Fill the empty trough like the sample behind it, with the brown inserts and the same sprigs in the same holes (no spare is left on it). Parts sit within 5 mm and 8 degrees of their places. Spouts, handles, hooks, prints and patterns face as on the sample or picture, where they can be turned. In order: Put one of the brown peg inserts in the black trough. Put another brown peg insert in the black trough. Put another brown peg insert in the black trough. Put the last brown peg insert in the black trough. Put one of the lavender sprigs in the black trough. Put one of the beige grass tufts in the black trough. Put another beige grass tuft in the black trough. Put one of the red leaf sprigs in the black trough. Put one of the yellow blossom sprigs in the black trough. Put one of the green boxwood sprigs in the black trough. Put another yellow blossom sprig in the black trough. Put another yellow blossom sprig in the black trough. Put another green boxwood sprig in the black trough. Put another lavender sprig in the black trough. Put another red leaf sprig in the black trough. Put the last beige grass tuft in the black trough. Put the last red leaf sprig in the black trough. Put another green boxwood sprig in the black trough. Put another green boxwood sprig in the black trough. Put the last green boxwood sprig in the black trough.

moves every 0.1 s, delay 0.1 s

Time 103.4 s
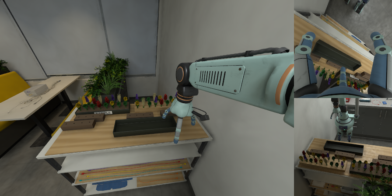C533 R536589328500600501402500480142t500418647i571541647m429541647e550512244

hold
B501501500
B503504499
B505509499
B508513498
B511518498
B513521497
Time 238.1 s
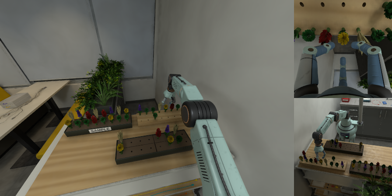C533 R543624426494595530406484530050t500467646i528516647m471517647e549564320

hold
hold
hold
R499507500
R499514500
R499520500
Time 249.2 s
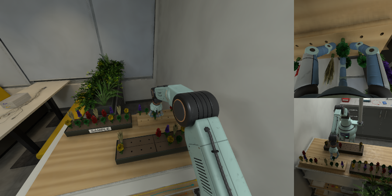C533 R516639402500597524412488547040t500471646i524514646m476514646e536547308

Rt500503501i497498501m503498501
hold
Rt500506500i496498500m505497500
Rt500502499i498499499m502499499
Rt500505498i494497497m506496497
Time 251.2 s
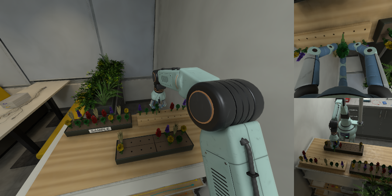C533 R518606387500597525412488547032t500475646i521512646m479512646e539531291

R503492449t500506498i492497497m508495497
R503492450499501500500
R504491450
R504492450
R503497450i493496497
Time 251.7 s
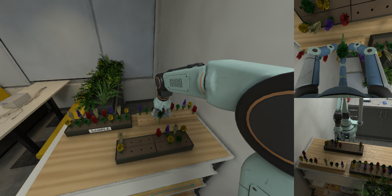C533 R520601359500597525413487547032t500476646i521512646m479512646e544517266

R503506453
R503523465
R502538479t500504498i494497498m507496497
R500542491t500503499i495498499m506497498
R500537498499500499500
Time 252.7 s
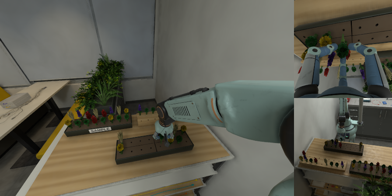C533 R521623340501597524413489548032t500476646i521512646m479512646e546514257

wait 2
R499500494
R498501489
R499504492
R499507498
R500509502
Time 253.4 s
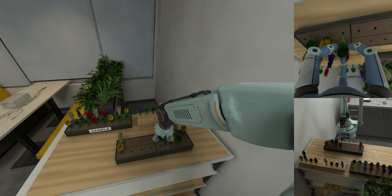C533 R521624337501597524413489547032t500476646i521512646m479512646e547514256

R500509504
R500509502
R500508500
R500504499
hold
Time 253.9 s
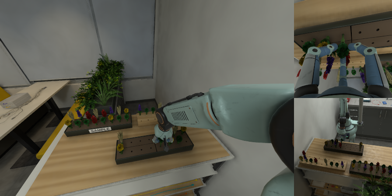C533 R521628338501597524413489547032t500476646i521512646m479512646e546514259

R500501500i493497497m507496497
Rt500505498i493496497m508496497
Ri492496497
Ri493496497m508496497
R500501500t500507498i491495497m510494496
R500505500t500511496i486492494m515491493
R500509500t500511495i485492493m516491492
R500514500t500511495
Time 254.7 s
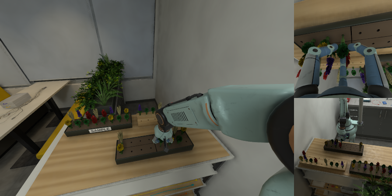C533 R521629338501597524413489547030t500477646i520511646m480512646e546515259

R500517500m516491492
R500517500
R500514500
R500509500
R500504500t500508497i489494495m512494495
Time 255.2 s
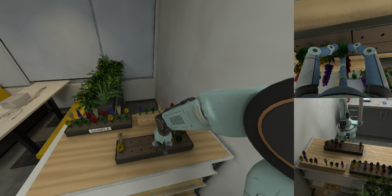C533 R521636338501597524413489547029t500478645i519511645m480511645e544516264

Rt500503499i496498499m504498499
Rt500499500i501501500m499501500
Rt500497500i503502500m497502500
Rt500495500i504502500m496502500
Rt500494500i506503500m495503500
Rt500495501i505502501m495503501
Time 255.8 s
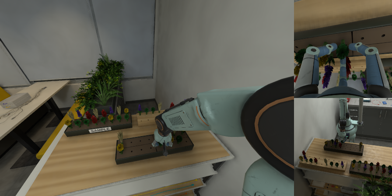C533 R521637338501597524413489547037t500473646i522513646m477513646e544516264

Rm495503501
Rm496502501
hold
hold
R500490500
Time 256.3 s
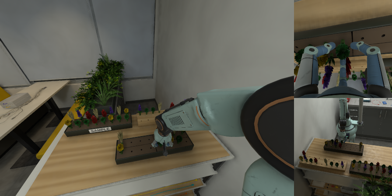C533 R521637338501597524413489548046t500469647i526515647m472516647e544516264

R500478501m499501500
R497465505t500504499i495497499m505497499
R494459512t500509497i489494496m512494496
R487468527500498500500t500513495i484491493m517490493
R480481541501497500500t500498501i503502501m499501501
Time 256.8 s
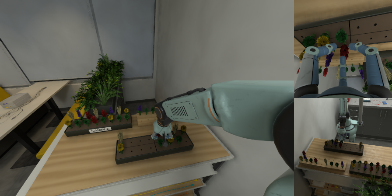C533 R519621342500597524412489547032t500475645i520511644m479512644e546514258

R477491549502497500500
R476495551502496501500
R476496550502496501500
R477496549502497501500
R476496549502497500500
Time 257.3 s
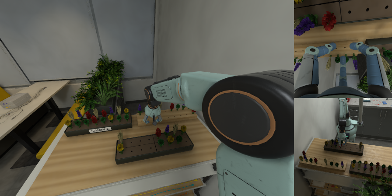C533 R506616368498597526410487541041t500472646i525514646m476514646e539521276

R476496549502496500500
R476496549502496501500
R477496550503496501500
R476496550503496501500
R476496550502497501500
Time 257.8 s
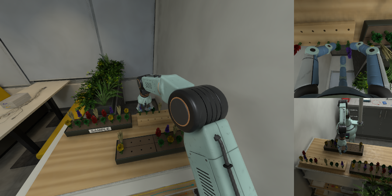C533 R493614395496596528407486534041t500471646i525514646m475514646e529537296

R479497544502497500500
R483499538502497500500
R489504524
R495510511502500501500
R498507504
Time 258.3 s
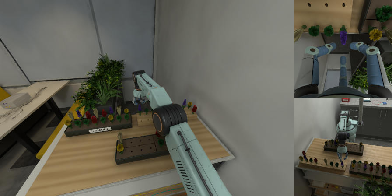C533 R484615414495595529406486530041t500471646i525514646m475514646e521565315

hold
hold
hold
hold
hold
R500508501
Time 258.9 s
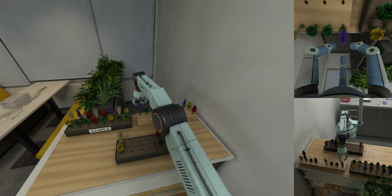C533 R483616414494595531406485530041t500471646i525514646m475514646e520566315

R499517502
R499523501
R500526500
R500526500
R500525500t500504500i496498500m503498500
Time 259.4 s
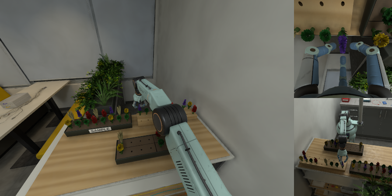C533 R483625415494595531406485530041t500471646i525514646m475514646e520566315

R500521500t500503499i496498499m504498499
R500515500t500503500i497498500m503498500
R500507500t500502499i497498499m503498499
Rt500501501i500500501m501500501
Rt500502500i497498499m503498499
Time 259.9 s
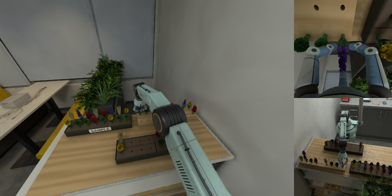C533 R483635415494595531406485530033t500475646i521512646m479512646e520567316

Rt500503501i497498501m503498501
Rt500504500m503498500
Rt500499500i501501500m500500501
Rt500502499i497498498m503498498
Rt500506497i492495496m508496496
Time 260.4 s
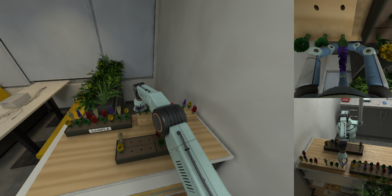C533 R483635415494595531406484530029t500477647i519511647m481511647e520566316

hold
Rt500506498m507496497
hold
hold
R500492500
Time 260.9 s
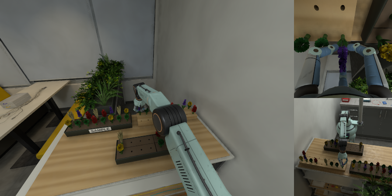C533 R483635415494595531406485530026t500478646i518510646m483510646e520566316

R500483500
R500477500
R500474499
R499469494
R497468486
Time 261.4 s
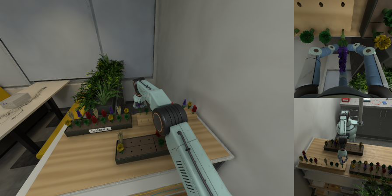C533 R483624414494595531406484530025t500479646i518510646m483510646e521565315

R495479470
R493491455
R492496446
R492497446
R492498448
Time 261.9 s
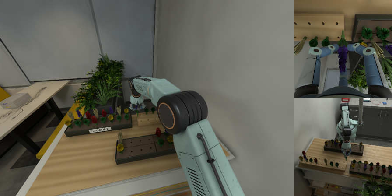C533 R480616394494595532406484530025t500479646i518510646m483510646e523543300

R492499449
R492498448499501499500t500505498i493497497m505496498
R492497448
R492498448
R492499449
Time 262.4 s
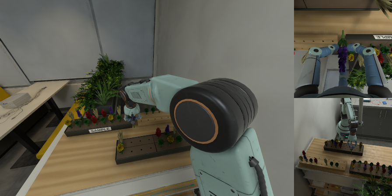C533 R475615365495595532406485531025t500479646i517510646m483510646e527527281

R493502456
R494505465
R497510480
R499512493
R499508499498500500500
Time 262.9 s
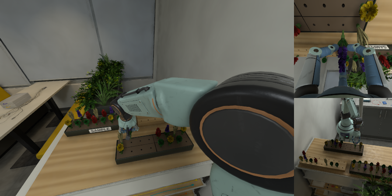C533 R473617347495595531406485531025t500479646i517510646m483509646e530520270

hold
R500500501
hold
hold
R500500500
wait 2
R502501494
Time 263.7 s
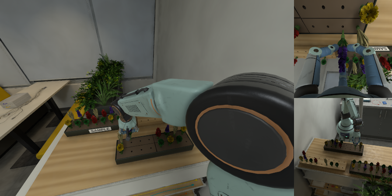C533 R473619347495595530406485531025t500479646i517510646m483509646e530521271

R503502490
R502505493501500500500
R500508500m506498498
R500509504
R499509505
